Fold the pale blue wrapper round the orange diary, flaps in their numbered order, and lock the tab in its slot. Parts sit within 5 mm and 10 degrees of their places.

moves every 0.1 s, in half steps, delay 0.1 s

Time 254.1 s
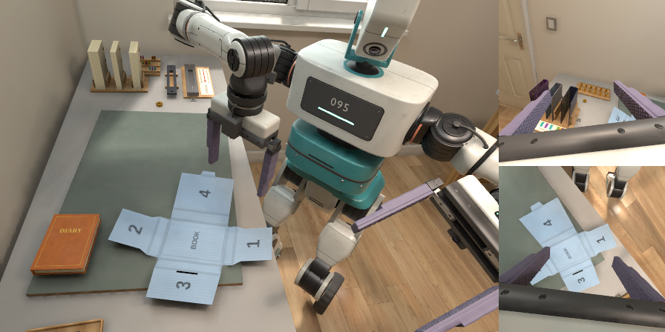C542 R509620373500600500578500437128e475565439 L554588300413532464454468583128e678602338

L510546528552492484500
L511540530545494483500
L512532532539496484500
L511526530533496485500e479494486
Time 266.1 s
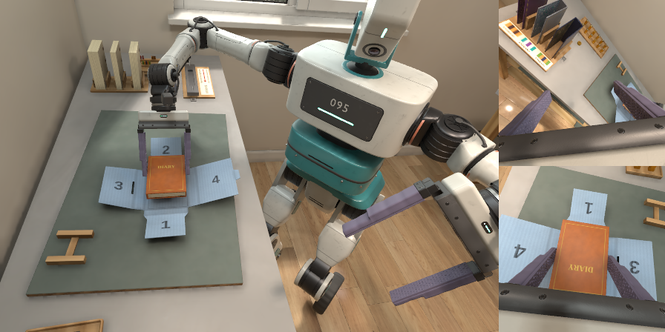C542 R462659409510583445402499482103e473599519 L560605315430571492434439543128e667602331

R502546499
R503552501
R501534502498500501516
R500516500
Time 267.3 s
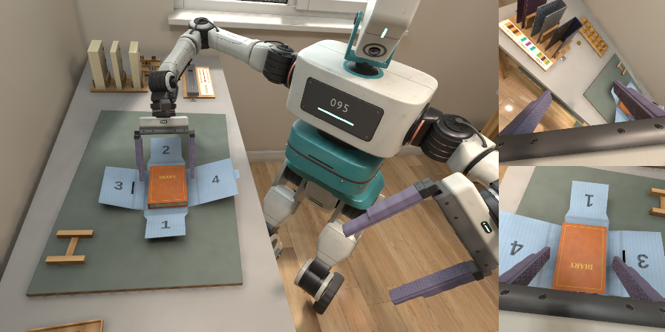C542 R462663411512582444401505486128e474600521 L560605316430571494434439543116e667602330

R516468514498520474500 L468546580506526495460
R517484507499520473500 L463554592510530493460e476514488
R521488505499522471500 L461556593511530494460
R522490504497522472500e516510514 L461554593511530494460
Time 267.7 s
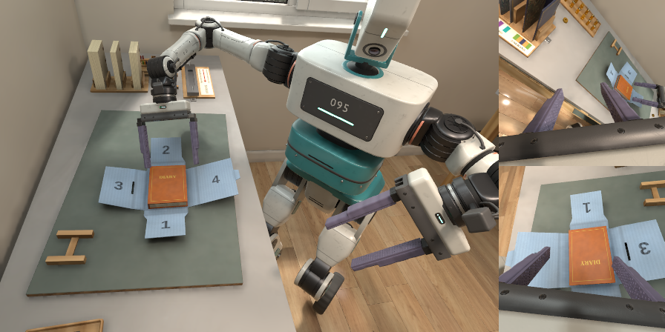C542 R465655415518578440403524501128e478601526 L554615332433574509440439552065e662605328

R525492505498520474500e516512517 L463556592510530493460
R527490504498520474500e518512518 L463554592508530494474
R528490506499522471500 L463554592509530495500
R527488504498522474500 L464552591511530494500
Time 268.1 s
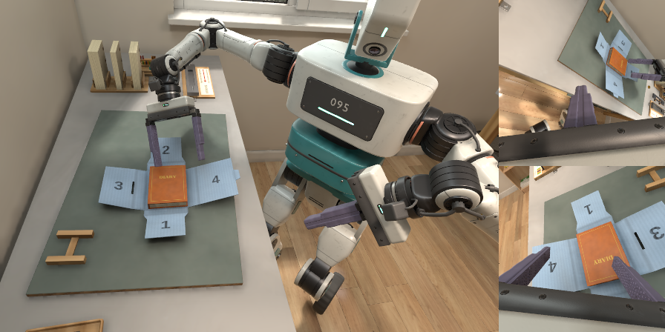C542 R471653416524573435411543516128e482603530 L545627353441575529450438560000e651610325

R527490504498520474500 L463554589511530494500
R527490504499520471500 L463554589509528495500
R528490506499522471500 L463552589508528494500
R526490507498522474500 L463552589508528494500
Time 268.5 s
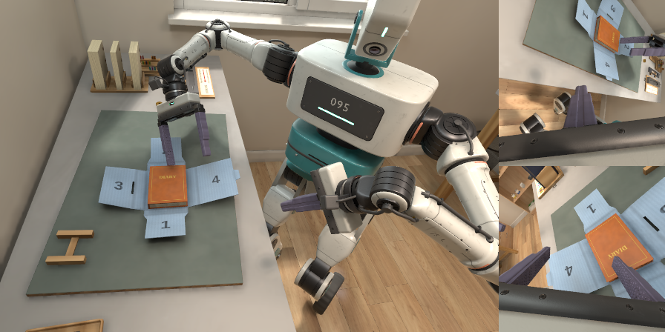C542 R477650417527566430426561529128e487605534 L537639373453575547461435565000e636618324

R527490504498520474500 L463552589509528495500
R527490504498520474500 L465552588509528495500
R527490504498522474500 L464552587509528495500
R527490504498522474500e533510519 L463552585509526495500
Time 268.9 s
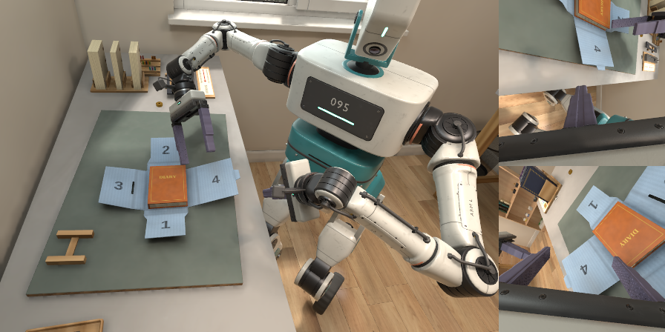C542 R483648418528559424446575539128e493606538 L529651393469573560473432568000e617626328

R527490504497520472500e533510519 L464552578507522496500
R528490506497520472500e537510519 L466552568504514498500
R528490506499522473500 L467550558
R524490503499518476500 L472542546
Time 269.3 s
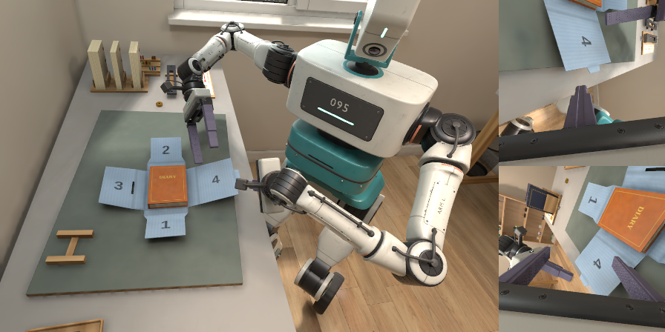C542 R489646419526552419470585544128e501608543 L522662410482571568482429568000e601633336

R517494502498514483500 L479532534
R510496502499508489500 L486520521
hold
hold
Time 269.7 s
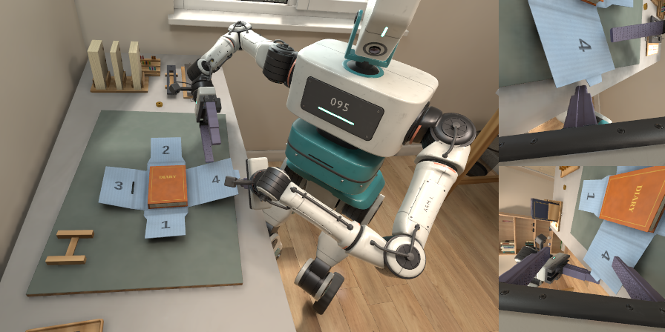C542 R493644420524548415487588546128e507608546 L517670419482571568483429569000e596637341

L499500498
hold
R500510500 L496500500
R500528500 L490500498
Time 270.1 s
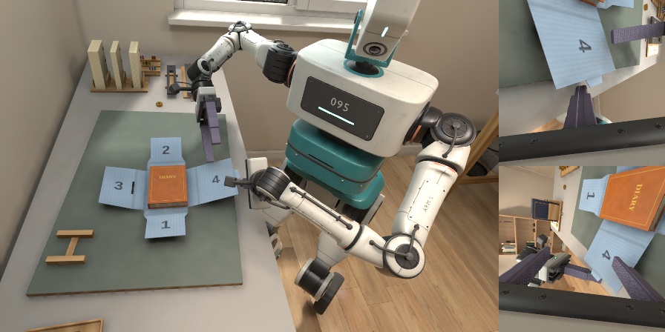C542 R493645419524547415487588546128e506608545 L517670419482571568482429569000e596637341

R502534499 L489500497499500498500
R504530500 L495500498
R503526501
R503524501 L501498502
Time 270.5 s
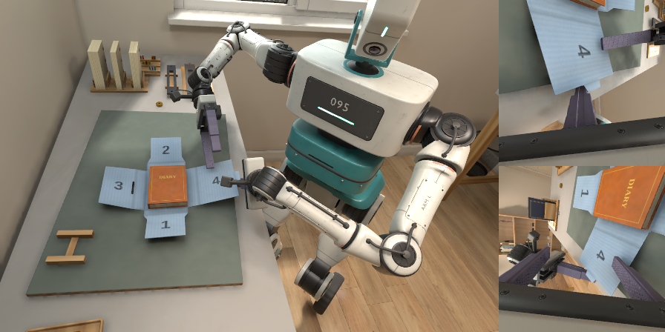C542 R493651419524547415487588545127e506607545 L515670418482571568482430569000e594636342

R503522501 L499494503
R501522502e502512499 L498490501
R500516500e500508500 L495490498
L488492502
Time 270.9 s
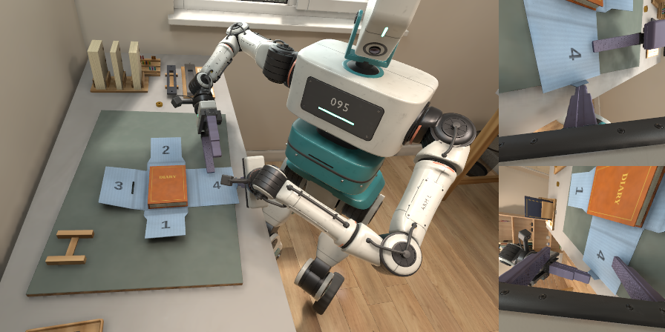C542 R494656420524547415487588545127e505608545 L515669418482571568482430569000e594636342

L484498504
L484504504
L488508502
L491512500
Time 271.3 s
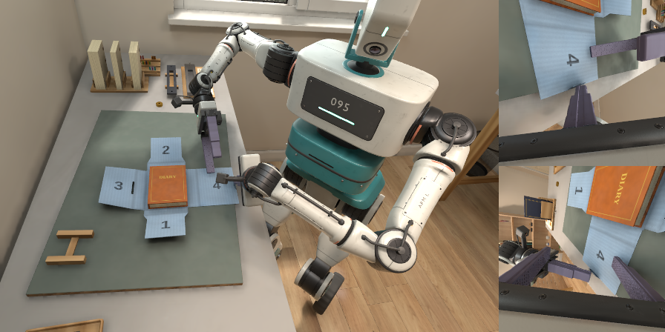C542 R494656420524548415487588546127e505608545 L512668419482571568482430569000e591635343

L495512498
hold
L504490500
L510466497e503480485
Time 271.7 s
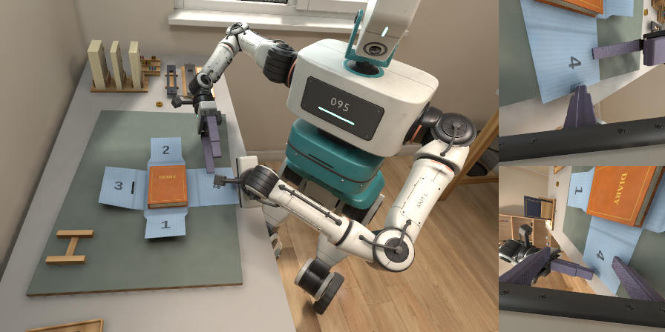C542 R494656420524548415487588546126e505608545 L511670419482571568482430569000e591636344

R495478507 L509440484
R490442519 L503422462
R466434513498508501500 L484434443502490499500
R433456497497520499500e499500498 L456468426502476499500
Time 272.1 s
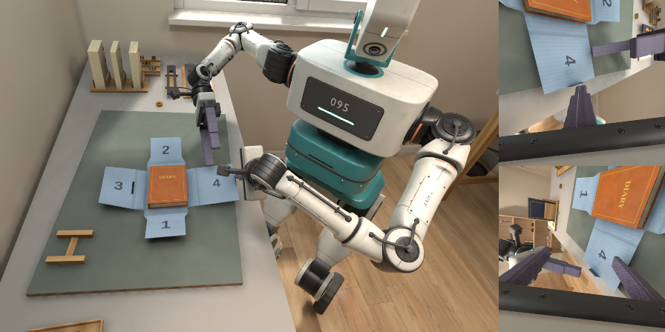C542 R492648422523548415487588546128e508608546 L512656413481571568481430569000e591630340

R406482480499528498500e474500489 L439494415500468500500
R394496470500530500500 L431504412500464500500
R402510468500526500500 L428508411500464500500
R413526467500516500500 L430510410500466500500
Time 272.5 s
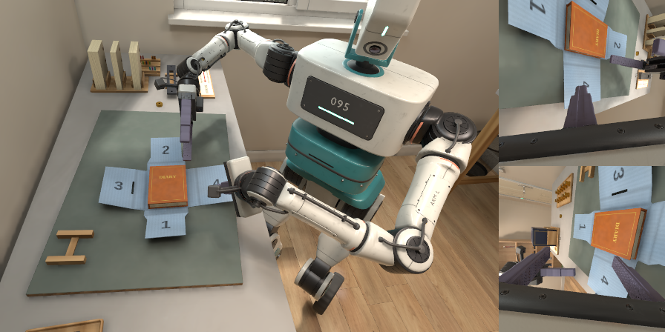C542 R471644418506547412497588547128e503607544 L498655395466571562465429561000e592626337

R439532478498508501500 L429508413498466501500
R473530492 L429508413498464501500
R496520500501502502500 L431506412499464503500e483484502
L430508410499464503500e480480504
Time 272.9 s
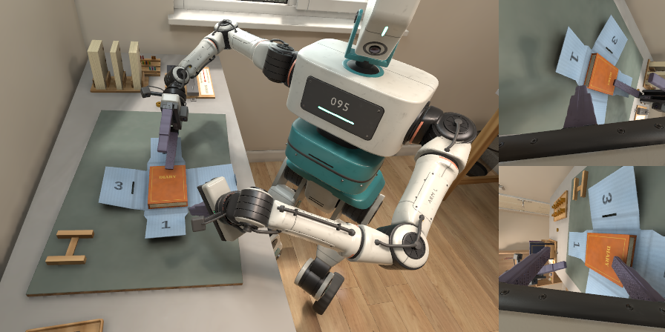C542 R461650414502546411499589546126e494605539 L483656375451571551450429550000e590624338

L429512413500464500500
L429514417500464500500
L447534442498474501500
L473562478498488501500
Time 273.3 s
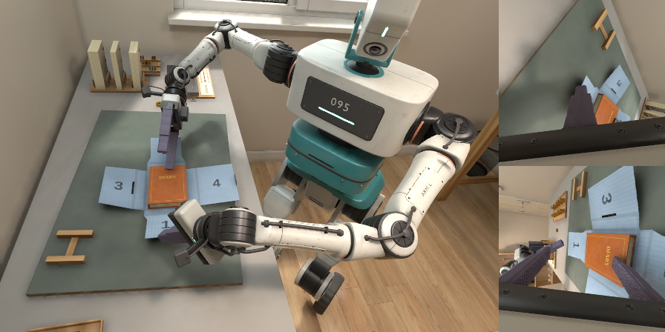C542 R461650414501547412499588547126e494605539 L468659357440571537439429536000e583620341

L488560507
L493530522
L493494526
L495466525
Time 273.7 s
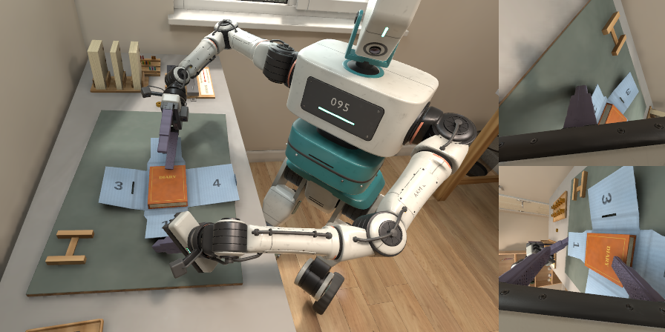C542 R461650414501547412499588547126e494605539 L465668359438571535438429534000e581624345

L494450535
L489446549
L491450564
L495460573e491478500
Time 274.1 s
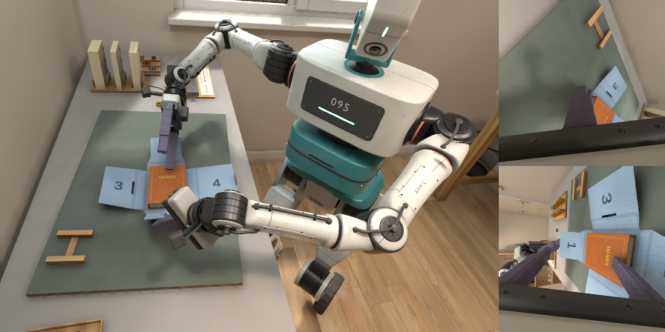C542 R461650414501547412499588547126e494605539 L464658368438571535438429534000e580621344

L502472576500500500500
L508482575
L513496572
L516508569
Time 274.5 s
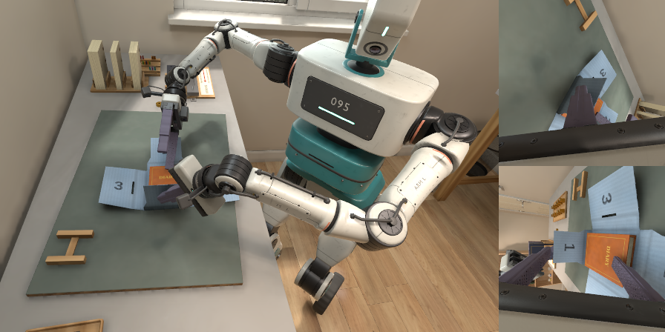C542 R461650414501547412499588547126e494605539 L465652384438571534438429534000e578618345

L517516561
L520524555
L521532543
L515540533
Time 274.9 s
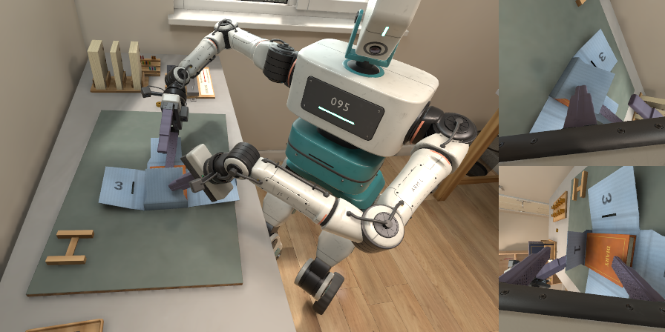C542 R461650414501547412499588547126e494605539 L469656397438571534438429534000e579621346

R497492511 L508538519
R492468527 L504530507e503508501
R482454548 L502518499
R476464569e549522524
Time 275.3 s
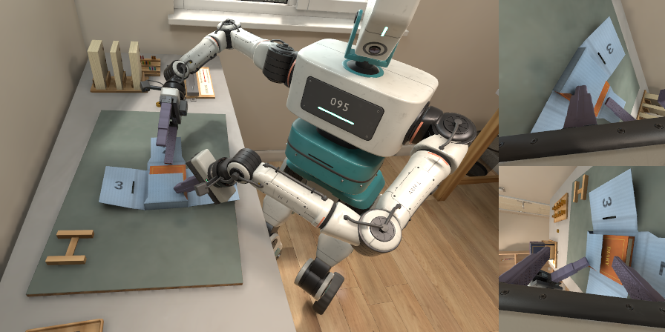C542 R459646418501547412499588547128e496605541 L471663401438571535438429534000e580625346

R474482584e556528525
R477494589e554524521
R481500589e550518517
R481504589e546516514
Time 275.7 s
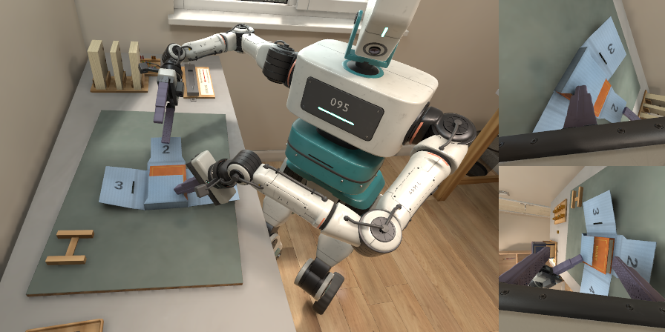C542 R454642437501547412499588547128e508610546 L471663400438571535438429534000e580626346

R484504576e534512509
R488504558
R494504535
hold
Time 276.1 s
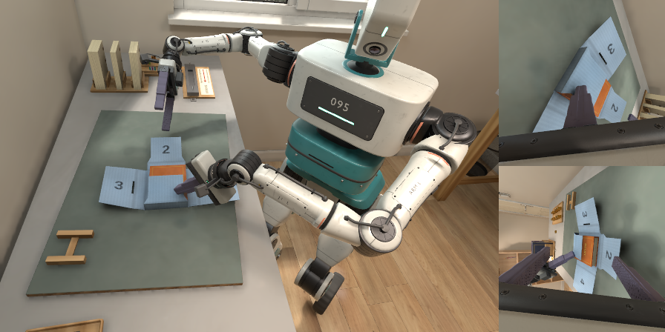C542 R451643452501547412499588547128e516613548 L471663400438571535438429534000e580625346

R498500501
hold
hold
R499514498 L500506500
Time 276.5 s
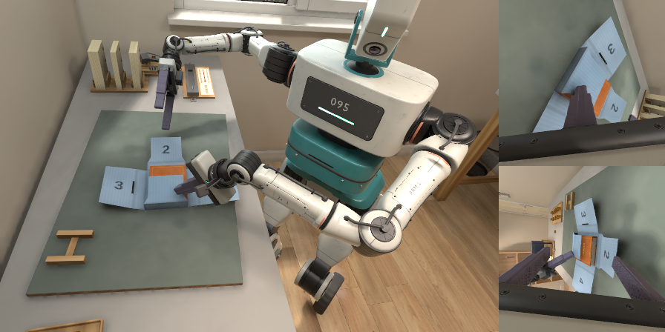C542 R451643453501547412499588547128e516613548 L471663400438571535438429534000e580625346

R500534496 L500512500
R500546496499500498500 L499512498
R500550496e498516496 L499508498
R503538480
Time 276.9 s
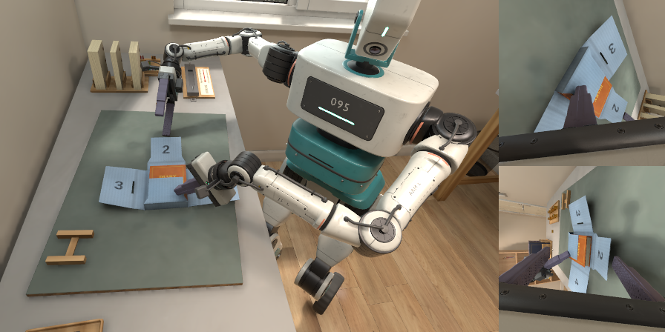C542 R451650452502547412499588547128e516614548 L471664401438570535439429534000e580626346

R508518460
R509490457
R507462469
R506446468e488486499
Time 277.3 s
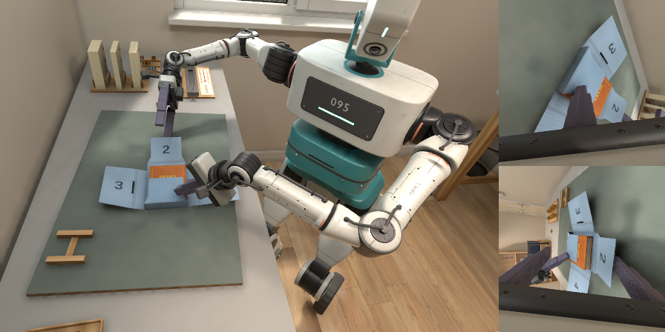C542 R453652445502547412499588547128e513615547 L471664401438570535439429534000e580626346

R508440451e477486494
R510446434e466484491
R515456425
R517472421
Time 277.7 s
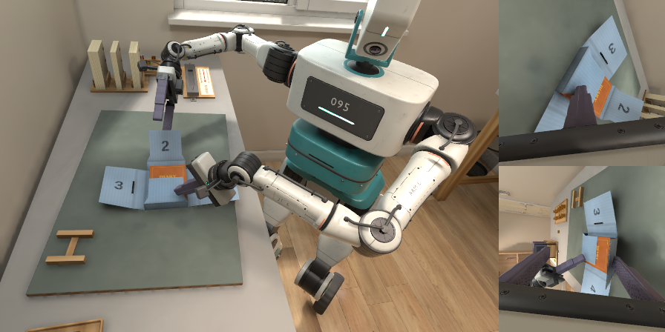C542 R455640433501547412500588547128e508611546 L471664401438570535439429534000e580626346

R515488422
R514506427
R512522433
R509536448
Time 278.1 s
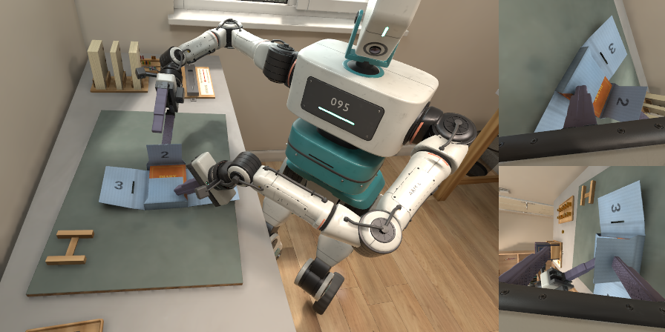C542 R458638416502547412499588547128e497605541 L471664401438570535439429534000e580626346

R506546465
R503544480 L499508498497498499500
R501532493
R498518501 L499508498499500498500
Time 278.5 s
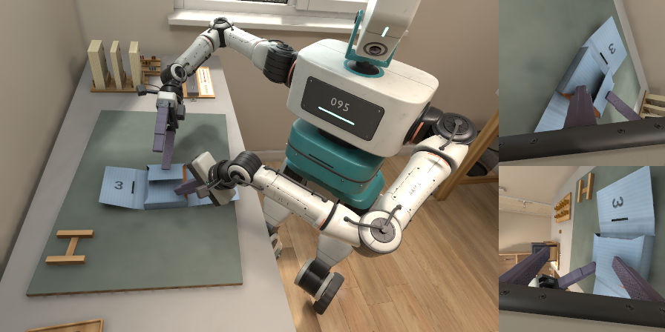C542 R459647409501547412499588547127e489603536 L471664401438570534439429534000e580626346

R498508501
hold
hold
R498502501
Re505508504 L499506498
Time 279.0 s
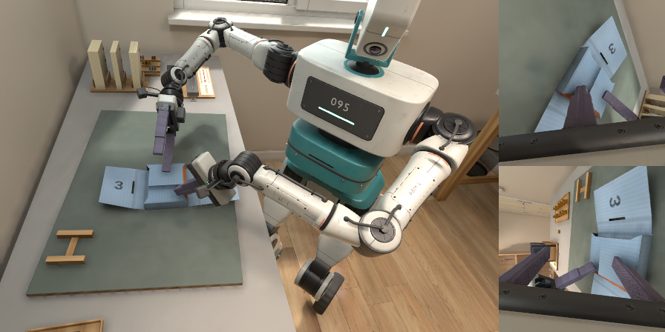C542 R459648409502547412500588547127e489603536 L471664401438570535439429534000e580626346

R498508501 L498496501
R498512501501500502500 L498486510
L497484551
R498506501 L497494585
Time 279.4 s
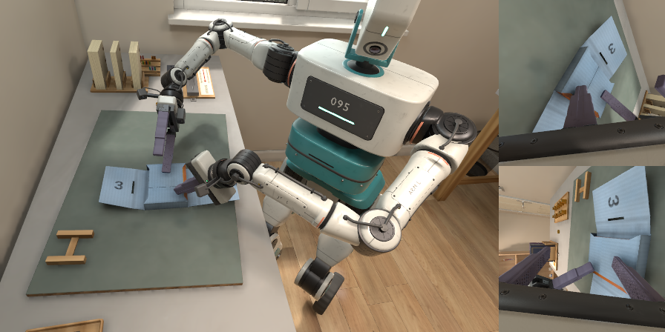C542 R459649409501547412499588547126e489604536 L471663401438571534438429534000e580625347

L500510564
R498504501 L500518521
R497492504
R490480507 L499506498
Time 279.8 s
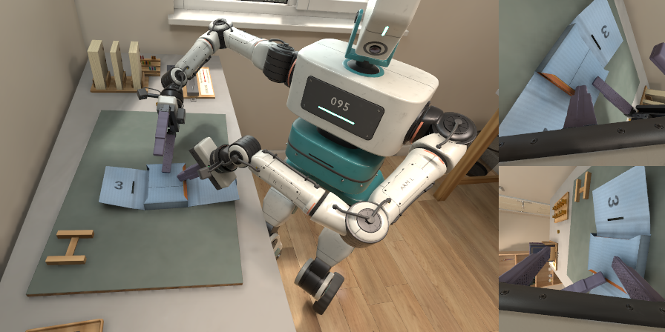C542 R459649409501547412499588547127e489604536 L471664414438571534438429535000e576627352

R462476513
R431482516
R417490514
R414496516
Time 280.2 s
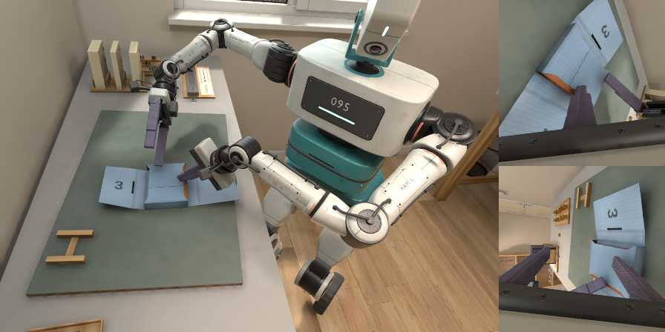C542 R451645412501547412499588547128e489604536 L471664414438571534438429535000e576627352

R411498515
R411500515
R414508513
R421520508
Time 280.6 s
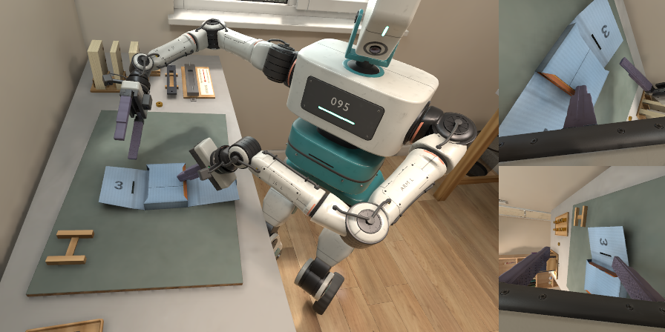C542 R432644416502547412499588547128e482603530 L471664414438571534438429535000e576627351

R442542497
R468558483
R495544455
R511514435
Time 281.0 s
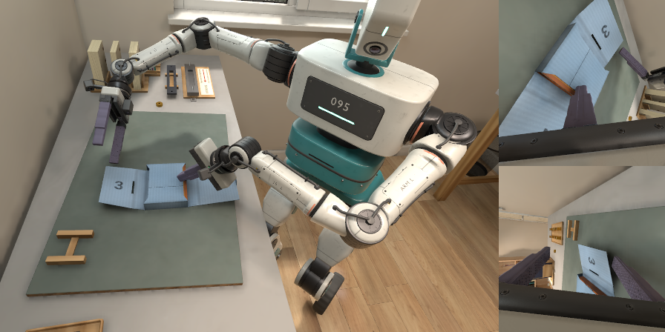C542 R420652415502547412499588547128e474600521 L471664414438571534438429535000e576627351

R525472457
R537436492500500500500
R551426511497496499500
R565438516497490499500
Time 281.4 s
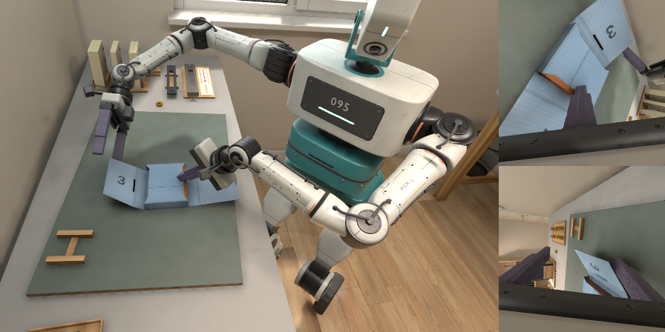C542 R424647407501547412499588547128e473600520 L471664414438571534438429535000e576627351

R576460519495486498500
R582480522492484497500e535522536
R578502524492480497500e532524531
R567520524492478497500
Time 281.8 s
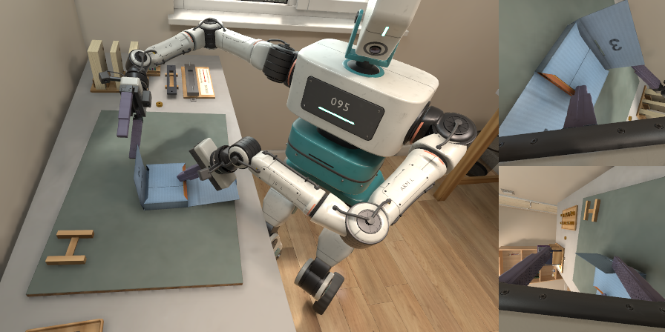C542 R441638411509544411495590544127e481603529 L471664414438570534439429535000e576627351

R550536519492478497500
R533544515492482497500 L502502499
R514538506497490499500 L514480501
R504528503500496500500 L534458505500500500510e510478477
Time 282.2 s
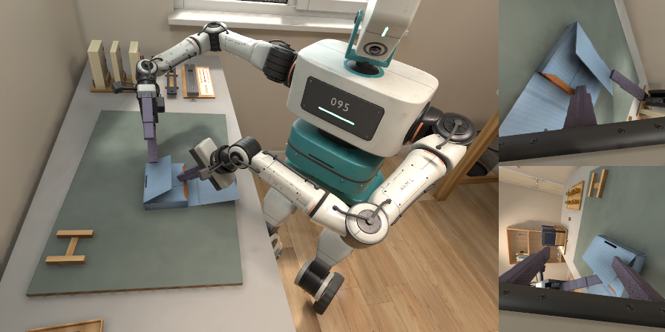C542 R452644415523538410490593536127e484606532 L471664414438571534438429535000e576627351

R500516500 L564464498500500500500
R500506500 L591492488499500498521
L603504484
L607508484500500500525
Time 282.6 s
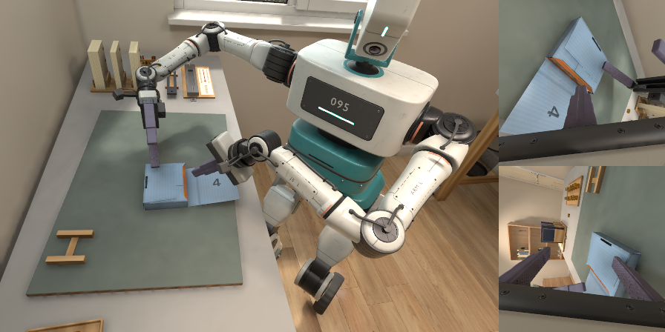C542 R453648415525537411490593536127e484606531 L484658413438571534438429535005e583625344

L606508483e580512455
L603506484502502499506
L584506487
L559504492
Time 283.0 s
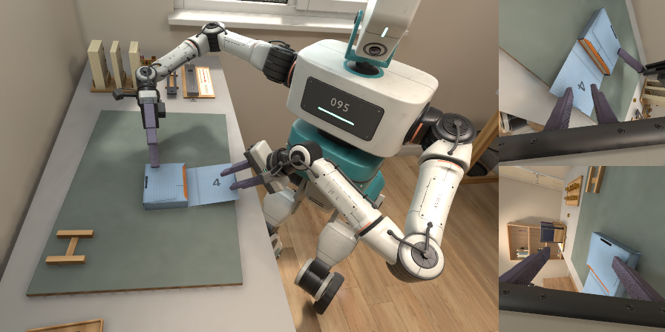C542 R453648415525537411490593536127e484606531 L507659409438570534439429534036e600629334

L529504496
hold
L500500500
L500500500
